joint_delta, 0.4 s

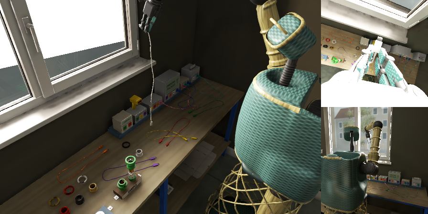R joints 155 -1 47 73 -35 -71 46, 758 144 763, 42 1 -91, 3 -100 0, 16. Torso joints 787. Camera -108 1064 1162, 51 -62 -59, -77 -64 1

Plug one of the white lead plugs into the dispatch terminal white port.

R500500500500500500500484
